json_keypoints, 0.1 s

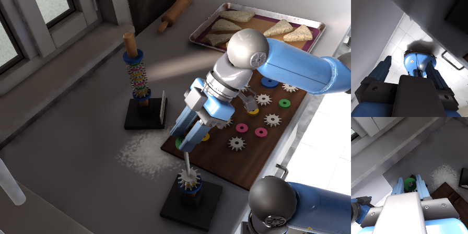R 658 103 265, 57 36 -74, 54 -84 0, 35. L 488 257 82, 0 0 -100, 0 -100 0, 94. Base. Camera 550 561 818, 17 -67 -72, -98 -14 -10
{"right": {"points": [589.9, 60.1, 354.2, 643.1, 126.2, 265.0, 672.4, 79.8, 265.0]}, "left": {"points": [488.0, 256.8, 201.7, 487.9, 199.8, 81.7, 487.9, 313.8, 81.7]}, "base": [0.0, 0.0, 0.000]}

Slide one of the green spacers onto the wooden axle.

{"right": {"points": [589.7, 60.4, 348.7, 652.0, 112.0, 259.4, 663.1, 94.5, 259.5]}, "left": {"points": [487.9, 256.7, 201.8, 487.9, 199.7, 81.8, 487.9, 313.7, 81.8]}}
